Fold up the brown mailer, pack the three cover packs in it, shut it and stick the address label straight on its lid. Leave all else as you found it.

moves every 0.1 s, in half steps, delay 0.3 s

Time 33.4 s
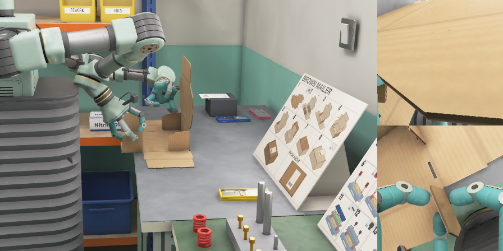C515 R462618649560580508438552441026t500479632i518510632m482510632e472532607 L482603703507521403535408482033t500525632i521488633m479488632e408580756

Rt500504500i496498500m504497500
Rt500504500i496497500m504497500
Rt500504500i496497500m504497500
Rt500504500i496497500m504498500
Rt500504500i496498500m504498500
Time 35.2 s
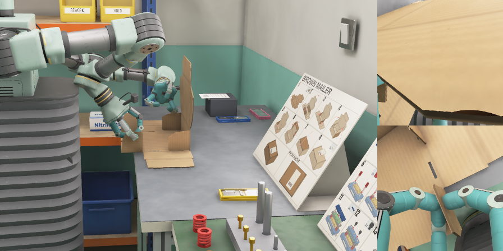C515 R463618649560580509438552441001t500492631i509506632m494501632e472532607 L482603703507521403535408482033t500525632i521488633m479488632e408580756

R512498501497500524500
R520498501494500534500
R524498501494500540500
R526498501494500544500
R528500503494500546500
R528502503494500546500
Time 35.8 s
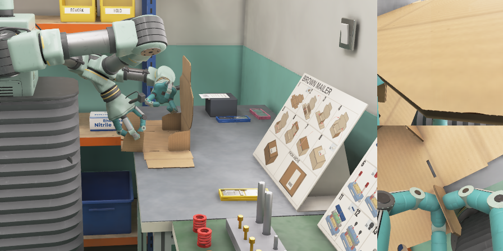C515 R464617649547588507432541440001t500492631i509506632m494501631e475533599 L481603703507521403535408482033t500525632i522488633m479488632e408580756

R530504504496502546500
R530506504496502546500 Li505492501
R528508503494500546500
R528510502494500538500t500513491i480486482
R524510501497500528500
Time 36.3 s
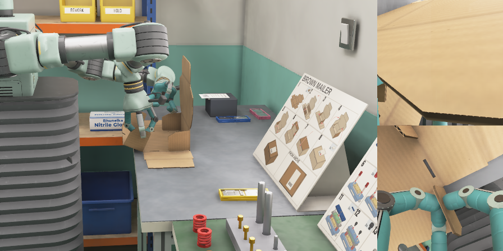C515 R469617650511599502421510439000t500492631i509506632m494502631e477537584 L481603703507521403535408482033t500525632i522488633m479488632e408580756

R516510501
R508508498500500506500
Li506491503
R502506498
hold
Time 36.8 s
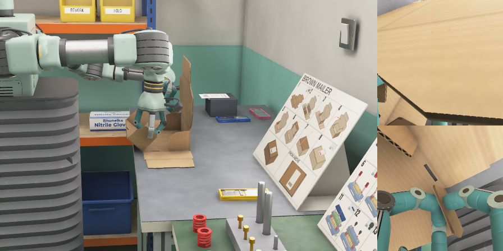C515 R472618651492600499421493439000t500493631i509506632m494502631e477540584 L482603703507521403535408482033t500525632i521488632m479488632e408580756

Rt500511492i482486483m516492484
R506508498t500509494i485488487m514494488
R512510499t500507496i487489489m512495490
R518512501t500506497i488490491m510496492
R520516501t500505498i489490492m509497493 Li505492502
R522518501t500505497i490491493m508497494
